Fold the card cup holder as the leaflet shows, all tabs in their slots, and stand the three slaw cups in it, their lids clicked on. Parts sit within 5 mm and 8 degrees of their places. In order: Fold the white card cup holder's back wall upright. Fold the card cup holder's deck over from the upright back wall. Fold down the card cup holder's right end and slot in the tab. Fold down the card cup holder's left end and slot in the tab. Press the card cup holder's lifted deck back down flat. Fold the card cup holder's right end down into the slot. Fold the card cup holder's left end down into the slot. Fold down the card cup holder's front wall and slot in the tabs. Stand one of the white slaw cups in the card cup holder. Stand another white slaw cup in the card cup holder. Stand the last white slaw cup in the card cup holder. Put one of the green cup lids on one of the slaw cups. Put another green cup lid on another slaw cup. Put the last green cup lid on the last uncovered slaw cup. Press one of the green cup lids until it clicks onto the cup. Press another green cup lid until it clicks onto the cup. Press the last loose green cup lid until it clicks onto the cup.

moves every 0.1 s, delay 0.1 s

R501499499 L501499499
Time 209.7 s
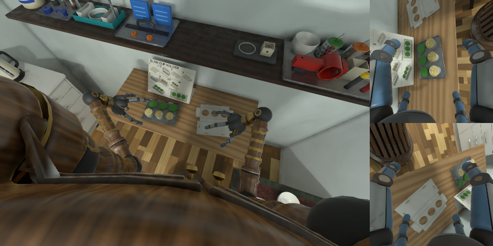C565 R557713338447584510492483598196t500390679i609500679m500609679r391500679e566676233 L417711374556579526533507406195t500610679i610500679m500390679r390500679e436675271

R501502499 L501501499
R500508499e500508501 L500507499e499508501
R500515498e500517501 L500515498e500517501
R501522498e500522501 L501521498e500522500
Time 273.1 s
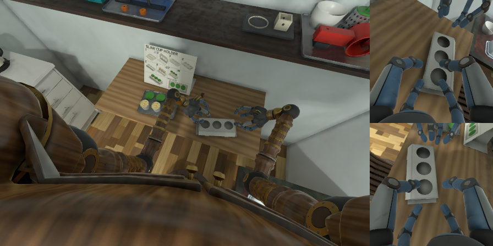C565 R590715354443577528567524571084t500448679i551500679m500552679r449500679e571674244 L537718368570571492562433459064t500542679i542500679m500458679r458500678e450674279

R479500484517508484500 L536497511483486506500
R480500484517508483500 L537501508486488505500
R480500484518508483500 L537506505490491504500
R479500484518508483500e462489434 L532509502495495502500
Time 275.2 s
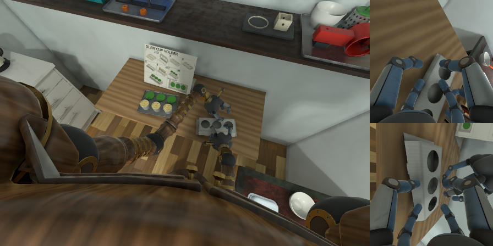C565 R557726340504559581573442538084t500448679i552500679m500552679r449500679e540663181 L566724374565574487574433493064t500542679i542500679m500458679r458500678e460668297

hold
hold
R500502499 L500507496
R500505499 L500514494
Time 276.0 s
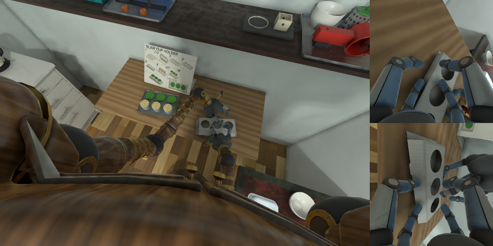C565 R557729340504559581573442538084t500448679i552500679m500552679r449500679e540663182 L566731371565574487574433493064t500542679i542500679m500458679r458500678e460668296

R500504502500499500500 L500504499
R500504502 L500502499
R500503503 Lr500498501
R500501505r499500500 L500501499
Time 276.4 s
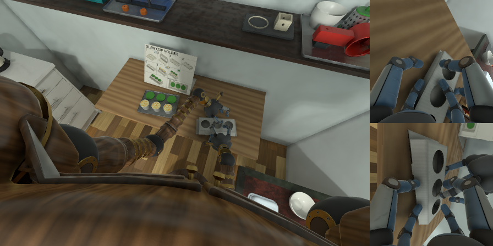C565 R557731341504559581572442538084t500448679i552500679m500552679r450500679e542664184 L566732371566574487574433493064t500542679i542500679m501458679r459502678e460668296

R500500507r498500500 Lr500497501
R500500507 Lm499500500r499496501
R500500506
R500499507r498500501 Lr496495502
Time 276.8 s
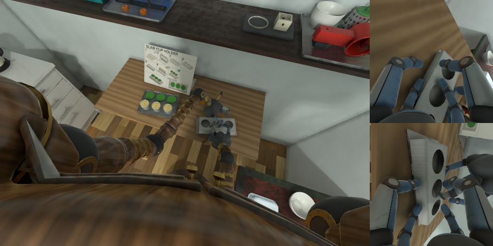C565 R557731343504559580572443539084t500448679i552500679m500552679r449500678e541665186 L566732372566574487574433493064t500542679i542500679m503458679r461502678e460668296

R500499507 Lm496501500
R500500508t500501500 Lm494501500r495495502
R500500508 Lr495495502
R500500508
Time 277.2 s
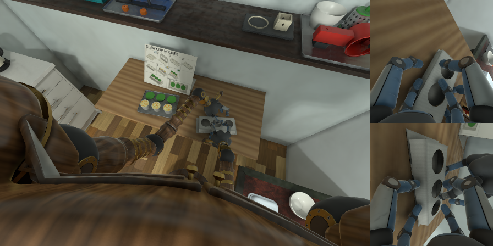C565 R558731345504560580572443539084t500448679i552500679m500552679r448499678e542666188 L566732373566574488574433492065t500542679i542500679m506457679r461501678e461668297

R500500507r499501502 Lr494495502
R500501506 Lm491502500r494494502
R500501506 Lm490502500
Lm489503500r493494502
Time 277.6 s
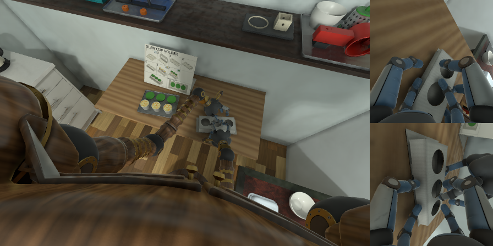C565 R558731346504560580572443539084t500448679i552500679m500552679r448500678e541666189 L566732373566574488574433492065t500542679i542500679m508457679r460501679e461668297

Lm488503499
Rt500501499r498501502 Lm487503499r492493502
Lm486504499
R500500506 Lm486504499r492493502
R500499507r498502503 Lm485504499
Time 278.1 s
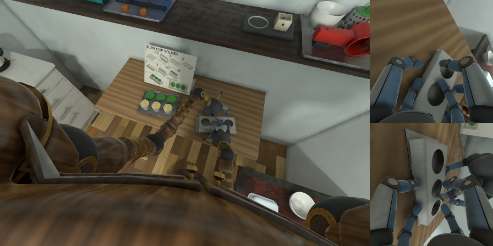C565 R558731346505560580572443539084t500448678i552500679m500552679r448499678e541666190 L566732373566574488574433492065t500542679i542500679m507457679r459501679e461668297

R499499508 Lm484504498r492493502
R499499508i499500500m500499500r500502502 Lm483505498r492492502
R500500508t500503499i494500498m500494498r506502499 Lm483505498
Rt500506499i489500497m500489497r511502497 Lm482506498r492492502
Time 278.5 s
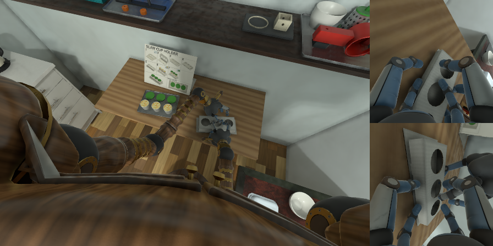C565 R557731347505561579573443539084t500448678i551500679m500551679r447498679e540666191 L566731373566574488574433491066t500542679i542500679m506456679r459501678e460668297

Rt500505499i491500498m500491498r510502498 Lm481506497r491492502
R499499507i496500499m500496499 Lm480507497
Rt500503500i502500501m500502501r506501500 Lm480507497
Rt500502500i504500501m500504501r504502500 L500503492499499501500
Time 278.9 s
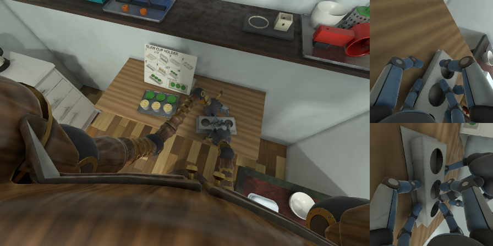C565 R558731347505561579572443539073t500450678i542500676m500542677r449498678e541667190 L566731373566574488574433492065t500542679i542500679m502457679r456501679e461668297

Rt500501500i506500501m500506501r502502500 Lm480507497r495491502
R499500504502500500500t500501500i505500501 L500503491501499501500m480508496
R499502504501500500500t500500501m500504501r501502500 L500503490503499501500r496491502
R499503503500499501500i502500501 L500504490503499501500m480509496r497491502
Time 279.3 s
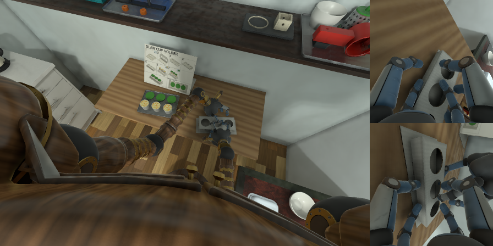C565 R558732347505561579572443539078t500450678i548500678m500548678r449498678e541667191 L566731373566574490574433490066t500542679i542500679m501456679r455501679e460668295

R499503501500500501500i502500501e508502503 L500504490503499500500r498491502
R499502499t500499500m500501500 Lm480510495
R500500496r500501501
R500498493m500501500 L501505493500499502500m481511494r500490501
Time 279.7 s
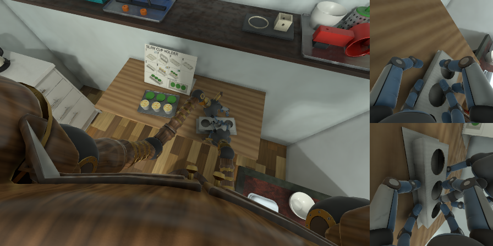C565 R558733346504562578573445541081t500449679i550500679m500550678r450499678e543667190 L566731372567574492573433488066t500542679i542500679m499456680r455501680e459669293

R499496491 Lm483512494
R502491490503500500500t500499500i502500500m500502500r499500500 L501505495m485512494r503489500
R508485490505500500500 Lr506488499
R518478493505500500500 Lm488511495r508487499
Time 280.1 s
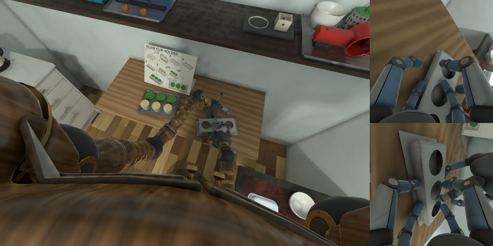C565 R559730343504560580572443539083t500448679i551500679m500551678r449500679e544665185 L566731371566574491573433488064t500542679i542500679m493458679r450503681e459669293

R526476498505500499500 Lm492509496r509486498
R531482508 Lm495507497r509486498
R529492515503501500500 Lm497505498r509485498
R520501515 Lm498504498r509484497
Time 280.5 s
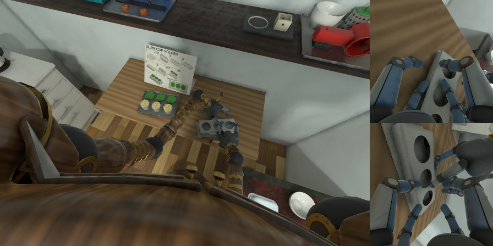C565 R570722345504555583572441536084t500448679i552500679m500552678r449500679e551666186 L566731371566575492574433489060t500542679i542500679m490462677r455503680e459669293

R510506511 Lm499504499r509484497
R503508505 Lm500503499r510484497
R500508501 Lm501502500r510484497
R499507499 Lm501500500r510484497
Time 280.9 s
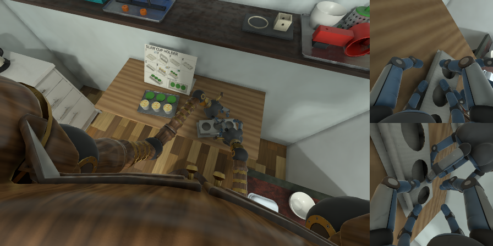C565 R574724349504554584572440535083t500449678i552500679m500552678r449500679e552667189 L566731371566575491574433489059t500542679i542500679m492463677r457502679e459669293

R500509499 Lm502499501r509484497
Rt500497501 Lm500499501
R501507499t500495502r497496501 Lm500498501r505485498
Rt500494503 Lm501497501
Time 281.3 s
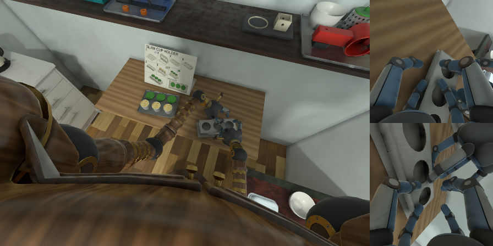C565 R574725349504554584573441534080t500453677i552500679m500552678r451503678e553668190 L567731371566574492574433489060t500542679i542500679m494462678r460500678e460669294

Rt500493503r495495501 Lm502497501
Rt500492503r495494502 Lm505497501r504485498
Rt500491503r494493502 L499502503500500501500
Rt500490503 L499499506498500501500m504499500r503485498
R500506499t500489503r493493502 L499495510497500501500r501488499e500495514
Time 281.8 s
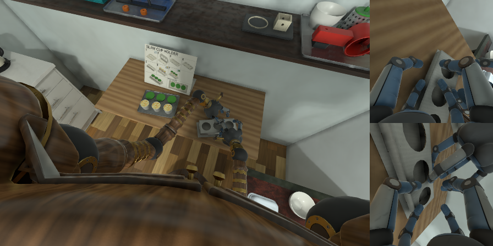C565 R574725349504554584573441535080t500452678i552500679m500552678r451503678e553668190 L567731372566575490574433491063t500542679i542500679m499459679r462496678e460669296

R500505499t500489503r492493502 L498490512497500500500r500490499
R500503499t500488503r492492502 L495484514r499493500
R499500499t500488503 L493478514r497507502
R499498498t500488502r491494501 L490476512r496511502
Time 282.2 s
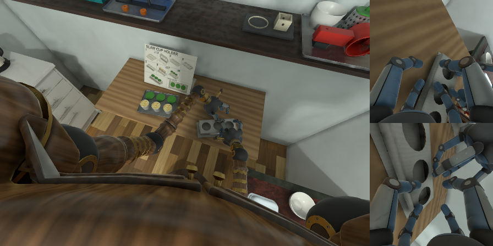C565 R574724348504554584572441535083t500450679i552500679m500552678r450499679e552667188 L565726376566574488574433493063t500542679i542500679m500459679r462484677e460667300

R498497498 L489477508r497511501
R498495498500500500500 L491481504r498509501
R499494498t500495501r496499501 L494486501
R499495498t500501500r500502500 L496493500
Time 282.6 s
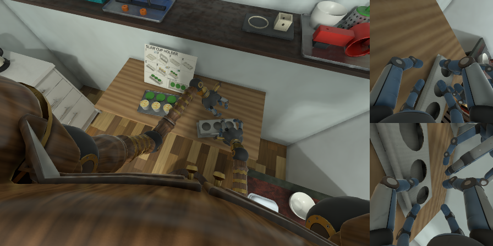C565 R574722348504554584572441535092t500440681i552500679m500552678r443495680e552667188 L561717380566574488574433493063t500542679i542500679m500459679r458498679e458667300

Rt500507498r504504499
Rt500508498r506504499
Rt500506499
R502498500r503502500 L498498499500501501500t500503500i502500500m500497500r498500500
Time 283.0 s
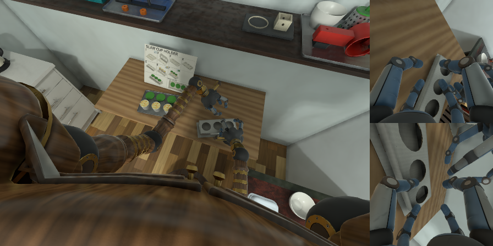C565 R574721348504554584572441535086t500446679i552500679m500552678r446499679e552667187 L561716380566574488574433493063t500542679i542500679m500459679r458500679e458667300

R513491499499499500500 L490488500501502502500t500508500i508500500m500491500r492500500
R527483497497499501500 L478479502502504504500t500513500i513500500m500486500r487500500
R542479491492498503500 L461483503504507508500t500516500i517500500m500483500r483500500
R550480485487495504500 L448491504506510511500t500512500m500487500r487500500
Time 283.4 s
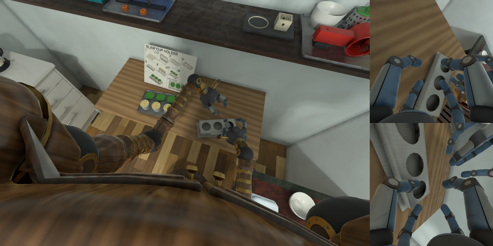C565 R582717347502557582573443538084t500448679i552500679m500552678r448500679e556668189 L554710380562578487577437488084t500552679i551500679m500449679r449500679e456667301

R551483480483494505500 L443497505506511512500t500507500
R548487478481494505500 L443499506506510512500
R547490478481493506500 L443499506505510513500
R547491478480493506500 L442499505505511513500
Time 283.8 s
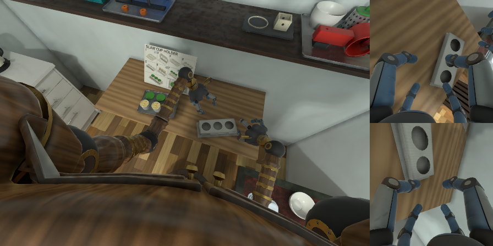C565 R604711338491575565572460557084t500448679i552500679m500552678r448500679e563673203 L528710383546588487583453471103t500561679i561500679m500439679r439500679e451668300

R543492478481494505500 L441499505506511513500
R538492480483495505500 L439499505506511514500e486501500
R530494484485496504500 L438498505506512514500
R522495488488497503500 L438499505506512514500
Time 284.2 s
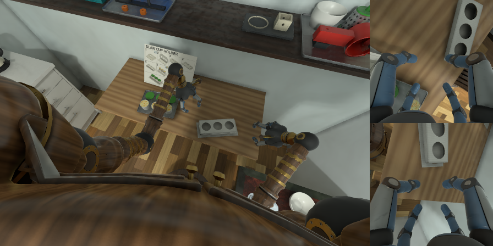C565 R621708329479587544569481570084t500448679i552500679m500552678r448500679e567676228 L502709385526596490584472453103t500562679i561500679m500438679r439500679e445668298

R513497493493498502500 L439501504506511514500
R505499496 L440502504506510513500
R500500498498500499500 L448510503505509512500
R499499499 L460521502504507510500
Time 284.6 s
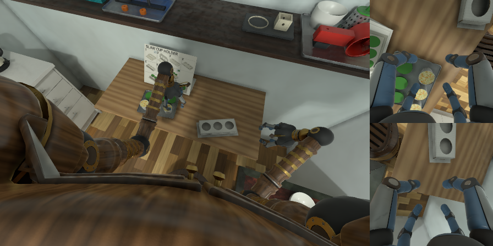C565 R626707326476590536567489573084t500448679i552500679m500552678r448500679e569675234 L476710387508600497578492439104t500562679i561500679m500438679r439500679e442670293

L476526501503505506500
L490525501502502503500
L497516500
hold
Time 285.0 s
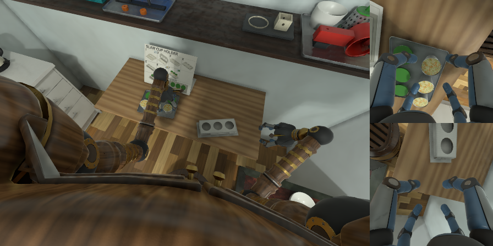C565 R626707326477591535567489573084t500448679i552500679m500552678r448500679e569675235 L467721388500600500575499434104t500562679i561500679m500438679r439500679e442671289

hold
hold
L499500499
hold
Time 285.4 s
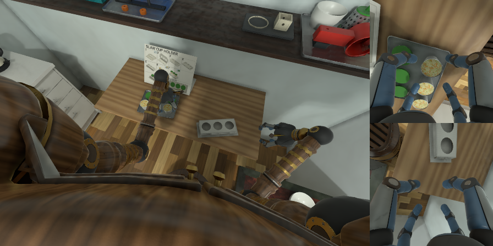C565 R626707326477591535567489573084t500448679i552500679m500552678r448500679e569675235 L467721388500600500575500434104t500562679i561500679m500438679r439500679e442671289

R500499498 L499500499
L499500499
hold
hold
L500509499500509500500t500496500i496500500m500504500r505500500
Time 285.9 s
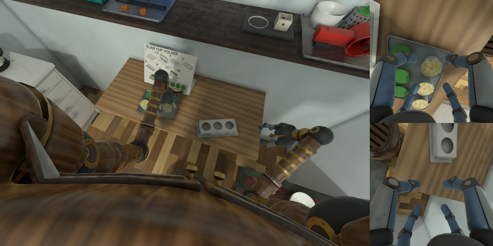C565 R626707326477591535567489573084t500448679i552500679m500552678r448500679e569675235 L467722388500600500575500434104t500562679i561500679m500438679r439500679e442671289

L501519500500516500500t500490500i491500500m500509500r510500500
L500520500500512500500t500488500i488500500m500512500r513500500
L500514499t500487500i488500500m500512500r513500500
L500508499t500487500i488500500m500512500r513500500
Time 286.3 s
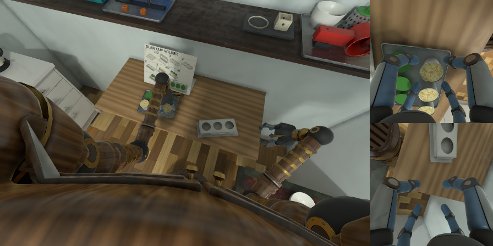C565 R626707326477591535567489573084t500448679i552500679m500552678r448500679e569675235 L467729389500600500564500423084t500551679i552500679m500448679r449500679e442672288

Lt500487500i488500500m500512500r513500499
L499500499t500494500i489500500m500512500r507500499
Lt500495500i495500500m500505500r500500499
Lt500495498i495500498m500504498r506500498
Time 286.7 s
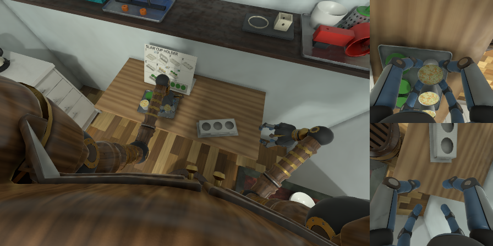C565 R626707326477591535567489573084t500448679i552500679m500552678r448500679e569675235 L467730389500600500564500423062t500540680i541500680m500458680r459500679e442672288

Lt500489495i487500494m500512494r515500494
Lt500484493i479500491m500521491r523500491
Lt500484493i478501490m500523490r524500490
Lr523500491
Li479501491m500522491
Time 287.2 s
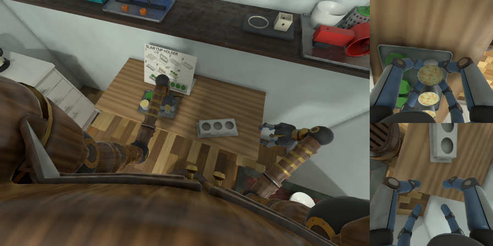C565 R626707326477591535567489573084t500448679i552500679m500552678r448500679e569675235 L467731388500600500564500423059t500538679i540499678m500459678r461500678e442672288

hold
hold
L500498499
hold
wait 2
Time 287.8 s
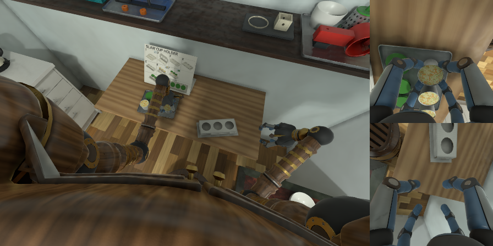C565 R626707326477591535567489573084t500448679i552500679m500552678r448500679e569675235 L467730388500600500564500423059t500538679i540499678m500459678r461500678e442672288

L500486499
L501471499
L509460496
L521459492500499500500
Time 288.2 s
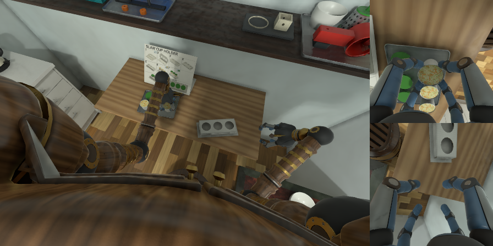C565 R626707326477591535567489573084t500448679i552500679m500552678r448500679e569675235 L469720388500600500564500423059t500538679i540499678m500459678r461500678e442671289

L538473487499498500500e504497510
L552490484499498500500e507497508
L557498482500498500500
L559500481500498500500
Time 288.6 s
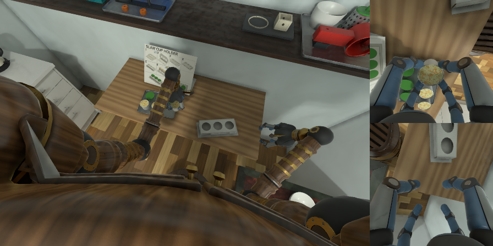C565 R626707326477591535567489573084t500448679i552500679m500552678r448500679e569675235 L489713382499600500566501425059t500538679i540499678m500459678r461500678e446671291

L558500481500498500500
L558499481500498499500
L558499481500498499500
L557499481500498499500
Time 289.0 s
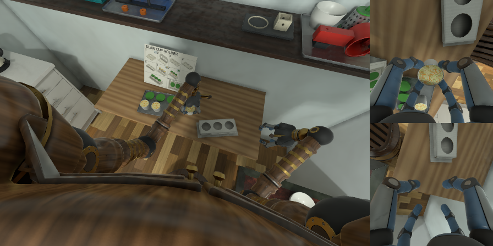C565 R626707326477591535567489573084t500448679i552500679m500552678r448500679e569675235 L515713374499600500569501427059t500538679i540499678m500459678r461500678e453669296

L557499482500498499500
L557499481500498498500e520490518
L557499481500498498500e522489519
L557499482500497499500
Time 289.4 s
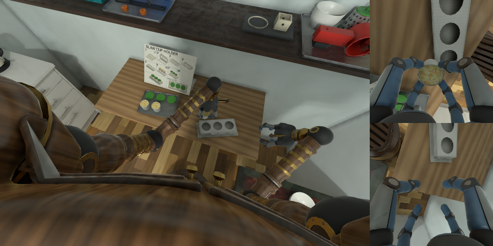C565 R626707326477591535567489573084t500448679i552500679m500552678r448500679e568675234 L541713366499600500571501430059t500538679i540499678m500459678r461500678e462665303

L557498482
L556498482500498498500
L551499483500498498500
L546500485500498498500
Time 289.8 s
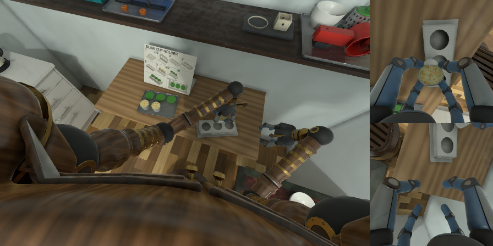C565 R626707326477591535567489573084t500448679i552500679m500552678r448500679e568675234 L565714359498600500574501432059t500538679i540499678m500459678r461500678e476658309

L538502488
L529506490500499498500
L517510494
L507512497
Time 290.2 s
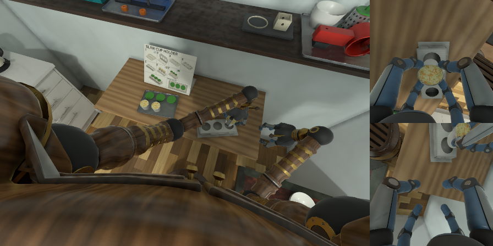C565 R626707326477591535567489573084t500448679i552500679m500552678r448500679e568675234 L579717355499600500575501434059t500538679i540500678m500459678r461500678e485654310

L501507499
hold
hold
hold
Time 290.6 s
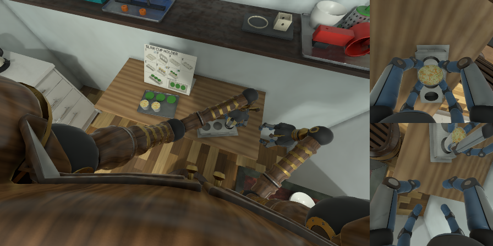C565 R626707326477591535567489573084t500448679i552500679m500552678r448500679e568675234 L580719355500600500575500434059t500538679i540500678m500459678r461500678e485654310

L499499500
hold
L498503499
L498510499e500498503
L498516499
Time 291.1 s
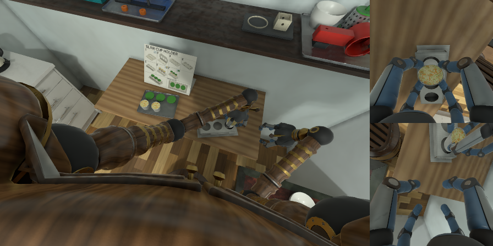C565 R626707326477591535567489573084t500448679i552500679m500552678r448500679e568675234 L579722355500600500575500434059t500538679i540500678m500459678r461500678e485654310

L498519499
L498518498
L499514499
L499509499
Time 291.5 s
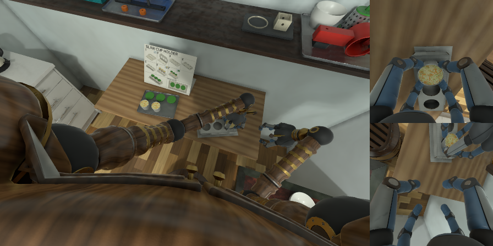C565 R626707326477591535567489573084t500448679i552500679m500552678r448500679e568675234 L579729355500600499575500434059t500538679i540500678m500459678r461500678e485654309

L499505499
hold
hold
hold
